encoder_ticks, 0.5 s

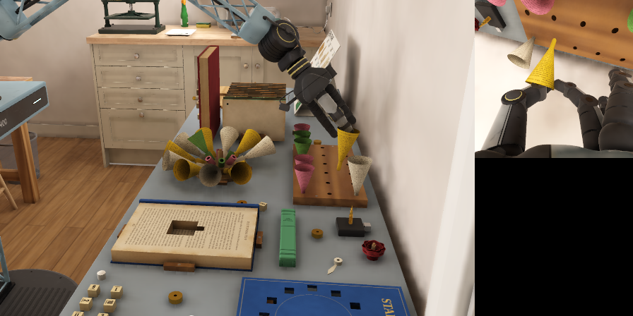R joints -3 51 -2 73 -48 22 -48, 1052 -48 976, 62 -28 -73, 10 95 -29, 0, tips 0 -13 175, 30 107 171, 0 8 178, -30 106 170. Torso joints 488. Base. Camera 830 -1224 1379, -4 92 -38, 100 4 0
2009,2632,2022,2884,1506,2303,1498,0,0,-13,175,30,107,171,0,8,178,-30,106,170,488,0,0,2048

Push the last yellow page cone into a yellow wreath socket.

2165,2639,2275,2807,1773,2603,1101,0,0,-6,173,30,99,175,0,-4,172,-30,97,176,489,0,0,2048
